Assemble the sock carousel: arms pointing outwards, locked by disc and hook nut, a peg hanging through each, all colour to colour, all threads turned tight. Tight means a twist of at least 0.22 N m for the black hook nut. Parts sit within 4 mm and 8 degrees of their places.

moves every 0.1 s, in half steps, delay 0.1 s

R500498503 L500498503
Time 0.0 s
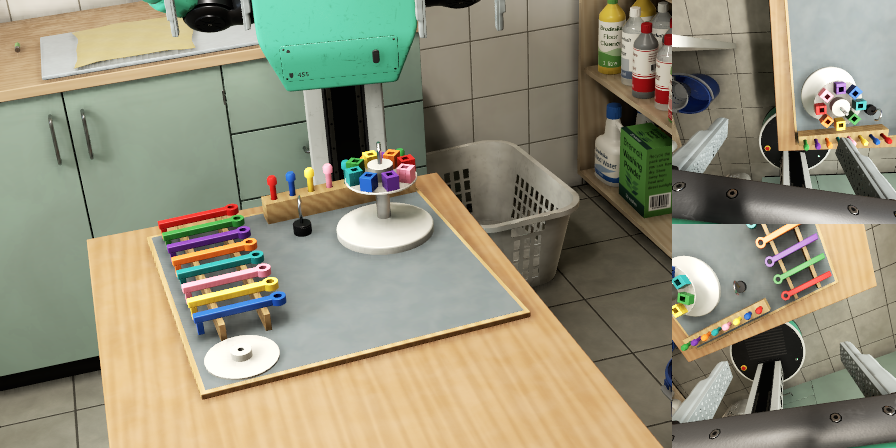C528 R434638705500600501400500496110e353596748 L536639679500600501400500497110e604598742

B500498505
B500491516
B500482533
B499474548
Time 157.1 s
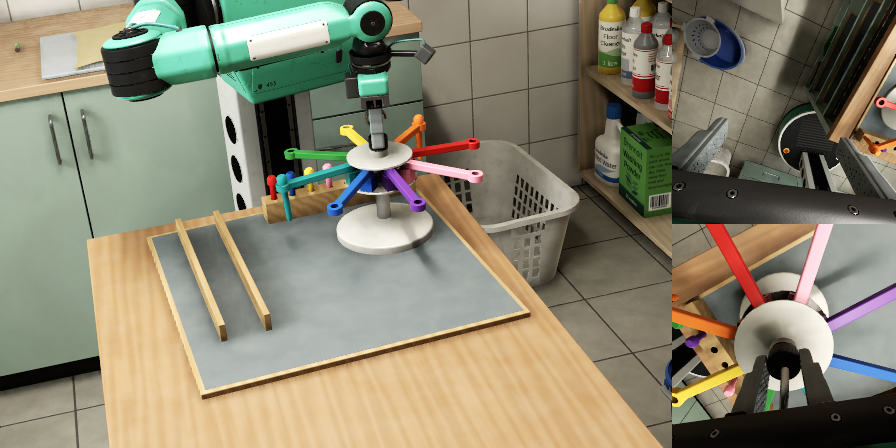C528 R499686684500600500503500400031e408637670 L592639726500600501410500455110e605607815

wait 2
R498504501500498500500
R496502501
hold
R494504502
R497504503
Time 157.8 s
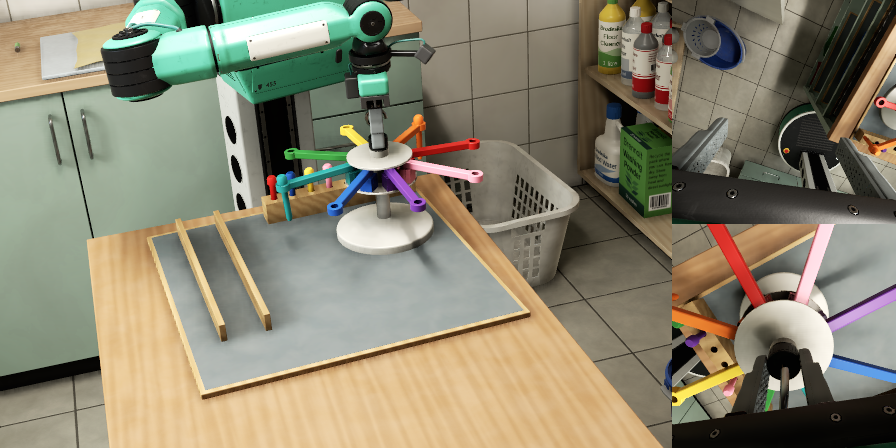C528 R499686684500600500504500400031e408637670 L592639725500600501410500455110e604607815

hold
R498502501
hold
R497504500
hold
R497502497
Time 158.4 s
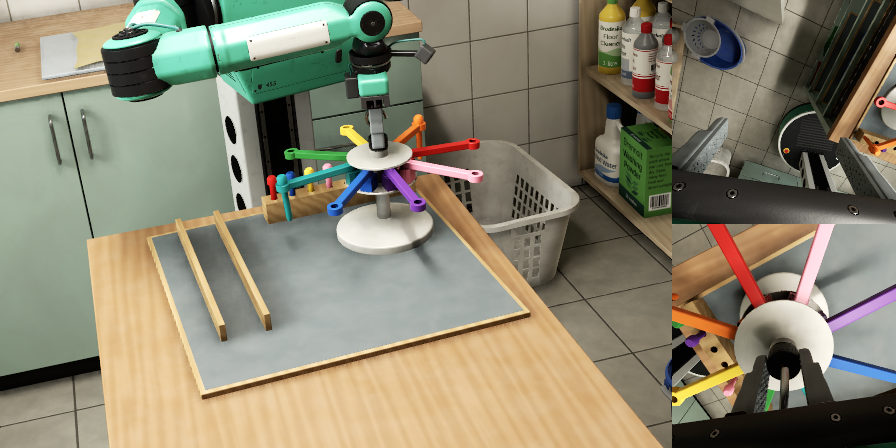C528 R499686684500600500504500400031e408637670 L592639726500600501411500455110e605607815

R496504498
R494504499
R493504498
R493502501
hold
R491504502
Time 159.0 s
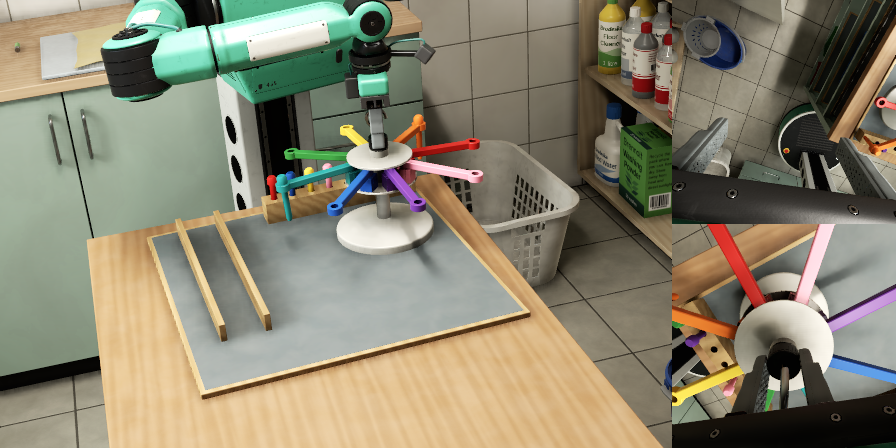C528 R499686684500600500504500400031e407637670 L592639726500600501411500455110e605607815

R493504503
R494502505
R497504505
R498502504
R500504503
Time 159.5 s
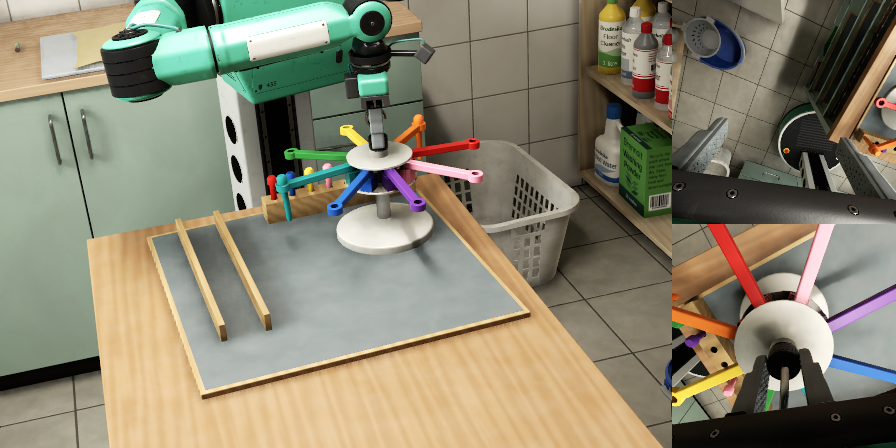C528 R499686684500600500504500400031e407637670 L592639725500600501410500455110e605607815

hold
R500502500
hold
R500504500
hold
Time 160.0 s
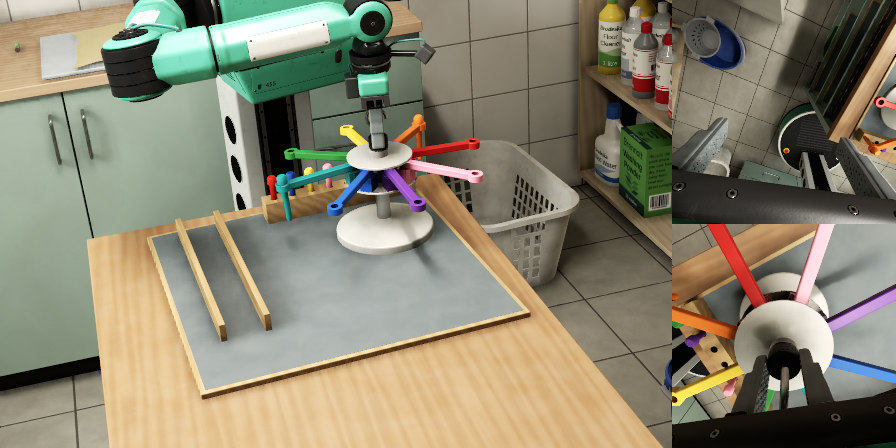C528 R499686684500600500504500400031e408637670 L591639726500600501410500455110e604607815

R503504500
R504504499
hold
R500500500
hold
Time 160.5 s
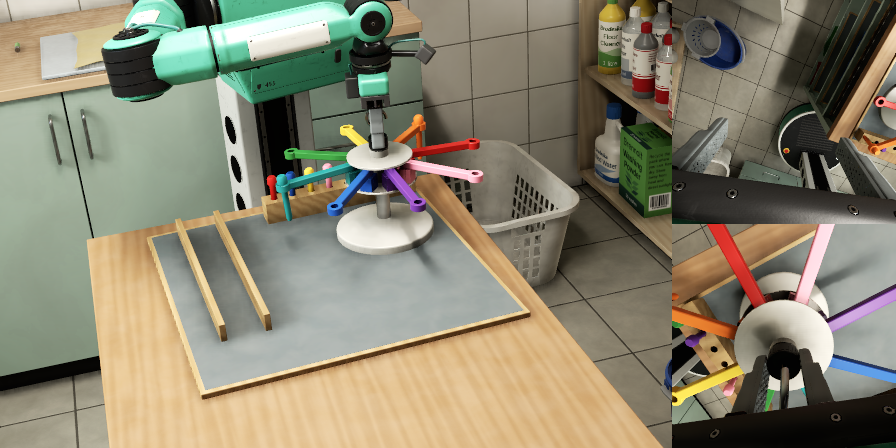C528 R499686684500600500504500400031e408637670 L591638726500600501410500455110e604607815

hold
hold
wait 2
R500502500500508500500
R500502500500544500500
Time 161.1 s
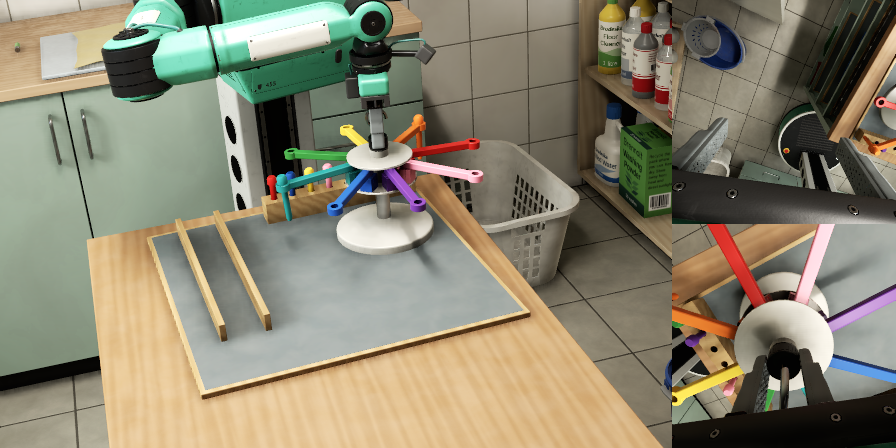C528 R499686684500600500504500400031e408637670 L592639726500600501411500455110e605607815

R500502500500582500500
R500502500500604500500
R500502500500610500500
R500502500502610499500e501488502
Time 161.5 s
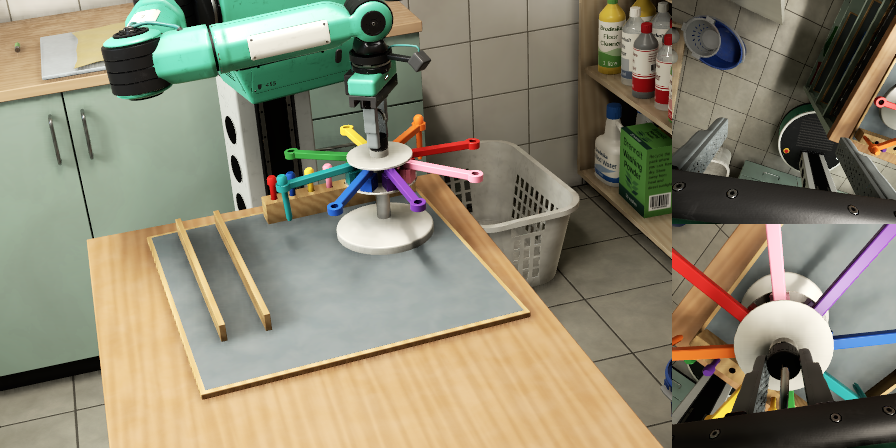C528 R499686684500600500456500410031e408636670 L592639726500600501411500455110e605607815

R500502500502610499500
R500502500502608499500
R500502500502608499500
R500502500502610499500
